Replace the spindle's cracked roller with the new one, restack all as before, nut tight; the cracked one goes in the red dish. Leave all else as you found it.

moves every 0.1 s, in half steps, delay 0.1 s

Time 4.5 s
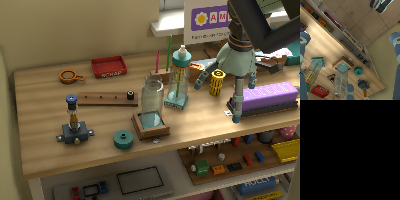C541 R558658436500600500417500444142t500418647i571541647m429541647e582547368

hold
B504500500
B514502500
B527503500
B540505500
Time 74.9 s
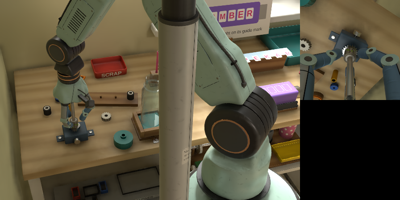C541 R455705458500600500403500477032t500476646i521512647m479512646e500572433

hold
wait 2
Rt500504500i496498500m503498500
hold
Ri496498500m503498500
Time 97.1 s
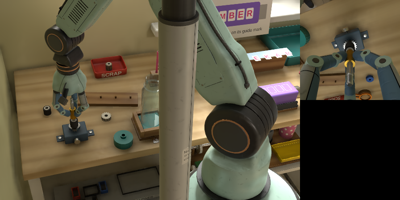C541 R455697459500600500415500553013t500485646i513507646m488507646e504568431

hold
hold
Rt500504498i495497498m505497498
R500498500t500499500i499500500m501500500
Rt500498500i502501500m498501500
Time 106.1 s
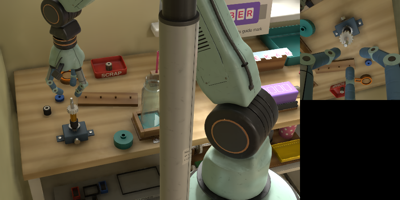C541 R453681467500600500420500560039t500472647i524514646m476514647e511563428

R450562567
R435564554
R426564539
R425564525
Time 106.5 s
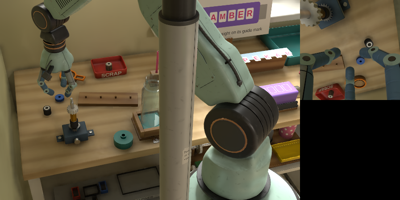C541 R439696481501600499420501560039t500472647i524514646m476514647e496582441

R431564514
R455554506
R482542501
R496522499
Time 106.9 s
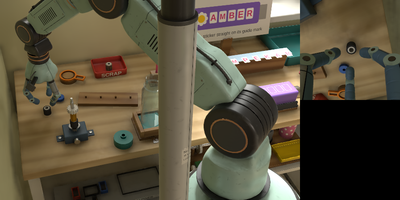C541 R430707483501600500420501560039t500472647i524514646m476514647e488593443

hold
hold
R498518499t500504500i497498500m503498500
R499536502t500504499i496498499m504497499
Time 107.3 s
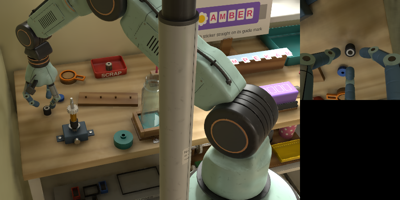C541 R429709483500600500420500560039t500472647i524514646m476514647e488595444

R499538502t500503500i497498500m503499500
R500532500t500503499i497498499m504498499
R500518500t500499500i501500500m500501500
Rt500500501i500500501m499500500
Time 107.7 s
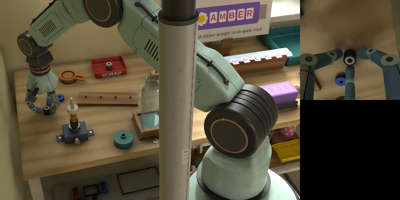C541 R429717483500600500420500560030t500477646i520512646m480512646e486600445

Rt500499501
hold
Rt500506500i495497500m504498501
hold
Ri495497499m504498500
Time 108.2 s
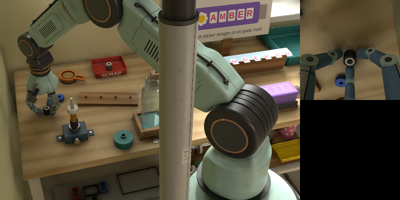C541 R429717483500600500420500560028t500478647i519511647m480511647e485600445

Rt500506500i495497500m505497500
Rt500506500i495497500m505497500
Rt500501500i499500500m501499500
Rt500503498i495497497m505497497
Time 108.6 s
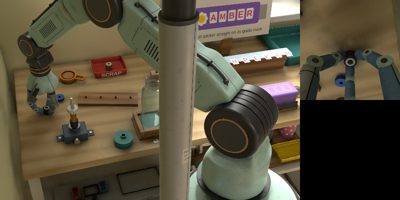C541 R429717483500600500420500560020t500483648i516509648m484510648e485600445

Rt500507496i491494494m510494494
R500498500t500509495i488493493m512493493
R503484500i489494494
R510464497
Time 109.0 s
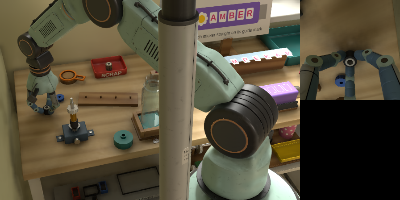C541 R429717483500600500420500560018t500483647i515508646m485509646e486600445

R531444493
R550430491
R559424485
R560420478
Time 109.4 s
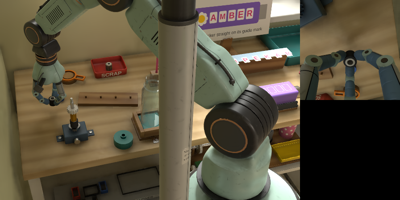C541 R437704482500600501420499560018t500483646i515508646m485509646e491589443

R556418470
R551416464
R542418456
R535418449
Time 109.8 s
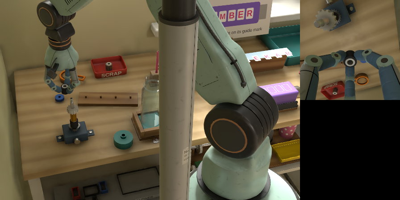C541 R450684473499600501420499560018t500483646i515508646m485509646e506568433

R527420445
R521426443
R515450451
R510474462
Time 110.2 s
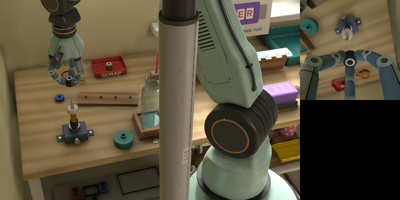C541 R454670463500600501420499560018t500483646i515508646m485509646e515559425

R503502477
R500518490
R500518497
R499506502499500502500
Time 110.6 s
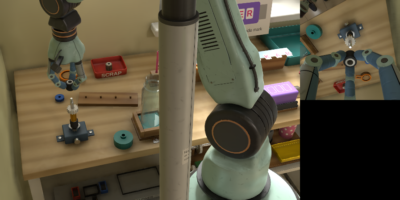C541 R455671458500600500420500560018t500483646i515508646m485509646e516558423

hold
hold
R500516500
R500532500
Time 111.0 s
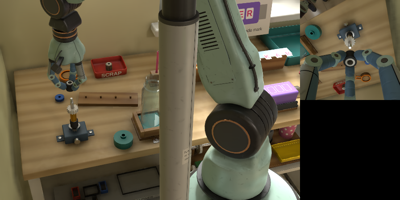C541 R455671459499600500420500560018t500483646i515508646m485509646e516558423

R500536500
R500532500
R500528500
R500526500
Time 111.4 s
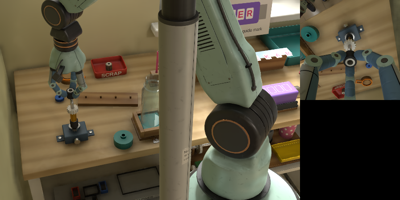C541 R455678459500600500420500560018t500483646i515508646m485509646e513560425

R500532500
R500538500
R500534500
R500524500
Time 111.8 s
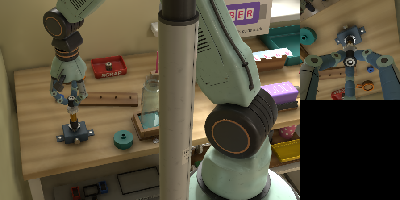C541 R455686459500600500420500560018t500483646i515508646m485509646e509563427

R500512500
hold
R500500500
hold
Rt500507497i491494495m509496496
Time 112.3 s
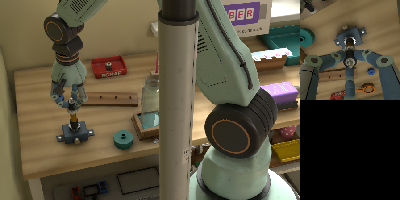C541 R455688459499600500420500560018t500483646i515508646m485509646e509564428

Rt500503499i496498498m504498498
R500498500t500499500i501500500m499500500
Rt500497500i502502500m497501500
R500498500t500495500i504502500m496502500
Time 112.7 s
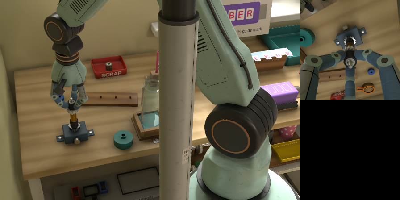C541 R455688459499600500420500560021t500482647i516509647m484509647e509564428

R500486500t500488500i510506500m490506500
R500468500m492505500
R502454501
R501450506i503502500
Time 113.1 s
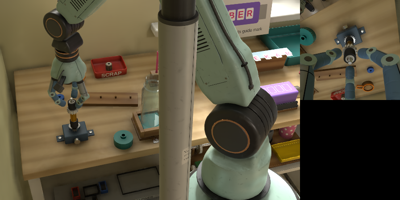C541 R455684459499600500420500560038t500472647i523513647m477513647e510562427

R502472520
R502502537
R500530558
R497544576
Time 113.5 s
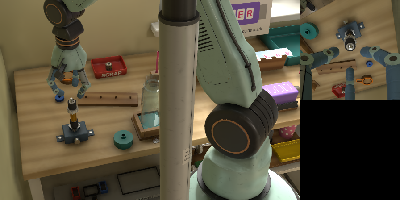C541 R456679463499600500420500560044t500470647i526515647m474515646e513561427

R489550580
R480552581
R470554578
R459554572
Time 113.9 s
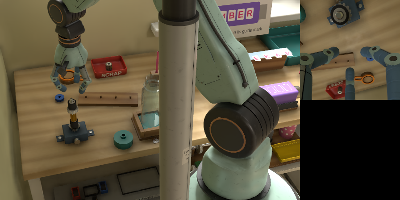C541 R453690482500600499420500560044t500470647i526515647m474515647e504575441

R450552565503500500500
R443550560
R443554550
R452558539
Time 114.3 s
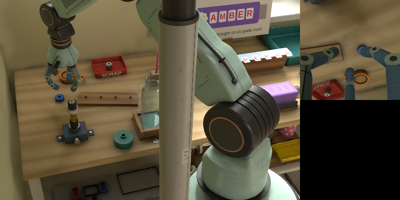C541 R443700494500600500420501560044t500470647i526515647m474515647e497587448

R468550521
R487536507
R497518500
hold
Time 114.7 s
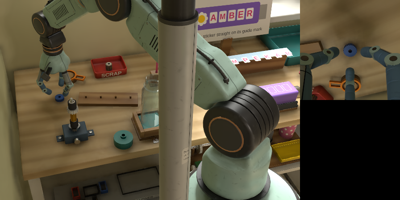C541 R436711500500600500420500560044t500470647i526515647m474515647e491600452

hold
hold
R500516500t500502500i498499500m502499500
R500532500t500505498i494497498m506497498
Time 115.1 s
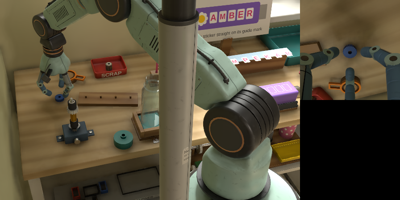C541 R436712500500600500420500560044t500470647i526515647m474515647e491600452

R499534502t500502499i498499499m502499499
R499528502t500505499i494497498m506497498
R500516500t500500501i499500500m500500501
R501506498t500503499i496497499m504497499
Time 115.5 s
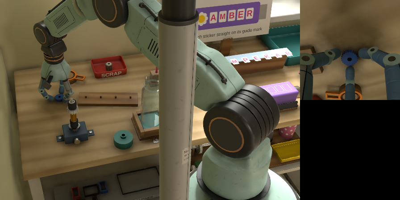C541 R436719500500600500420500560034t500474646i522513645m479513645e490605453

Rt500498501i502501502m497501502
hold
Rt500502501i498499501m502499501
Ri496498500
Rt500505500m505498500
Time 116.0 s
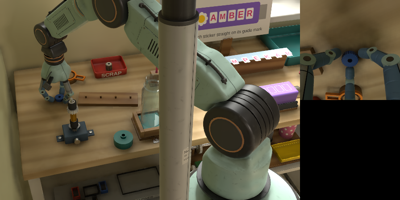C541 R436719500500600500420500560033t500475646i521512647m479512647e490605453

Rt500505500i496498500m504498500
Rt500504500i496498500m504498500
Rt500501500i499499500m502499500
Rt500503498i495497497m506497497
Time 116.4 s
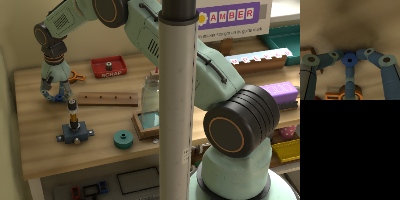C541 R436719500500600500420500560026t500479647i518511647m482511647e490605453

R500500500t500507497i491494495m510494495
R500496500t500509496i489494494m511493494
R498482499500494500500
R499464494500486500500
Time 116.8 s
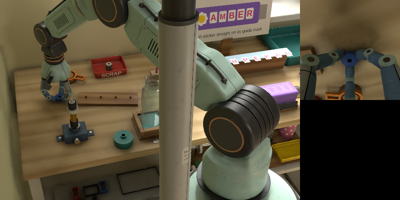C541 R436718500500600500420500559024t500479646i517510646m483510646e490605453

R499444479500476500500m511495495
R498432460500468500500i491494496
R499430446498464499500
R500434439498464499500
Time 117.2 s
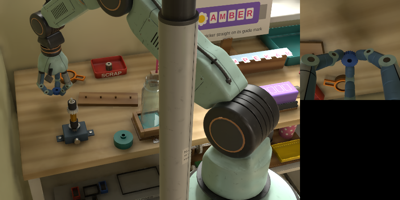C541 R436704492500600500408500539024t500479646i517510646m483510646e492592447

R502436438500464500500
R508436441500464500500
R515436445498464499500
R519436446498464499500
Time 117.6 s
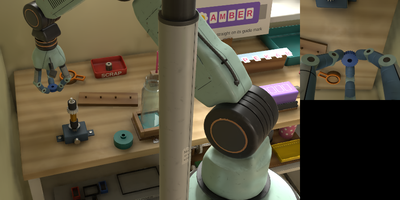C541 R438690479500600500401499513024t500479646i517510646m483510646e497578438

R525436448498464499500
R531436451498464499500
R536436454498464499500
R539436457500464500500
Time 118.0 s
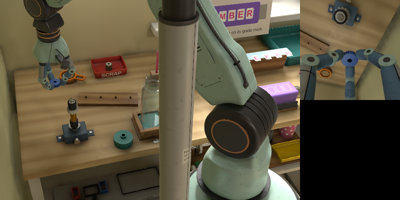C541 R443677469500600500401500488024t500479646i517510646m483510646e504569432

R544440460500464500500
R545448464498464499500
R538476471498464499500
R527506478500464497500
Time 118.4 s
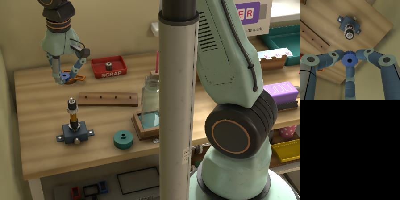C541 R452665461499600500408499462024t500479646i517510646m483510646e515558423

R516526489500472497500
R505530496498482499500
R501520498500490500500
R500508500
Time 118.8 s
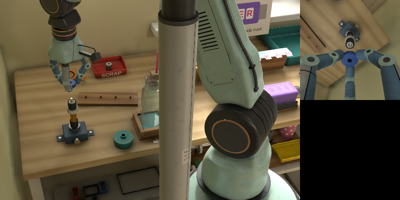C541 R455670459500600500416500445024t500479646i517510646m483510646e517557423

hold
hold
R499518502
R499538502
